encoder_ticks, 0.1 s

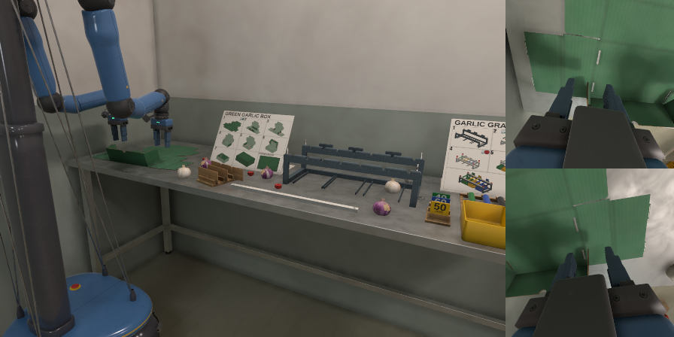R joints -15 6 92 2 -98 13, 462 -102 99, 0 4 -100, 4 -100 -4, 51. L joints -4 4 96 2 -100 4, 456 181 99, 0 -4 -100, 0 -100 4, 51. Torso joints 821. Base. Camera -747 -1230 435, 85 45 -27, 47 -88 1
1874,2121,3100,2074,931,2200,51,2005,2090,3137,2076,915,2096,51,821,0,0,2048

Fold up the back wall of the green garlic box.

1928,2182,2994,2094,974,2140,54,2054,2155,3028,2099,961,2045,55,821,0,0,2048
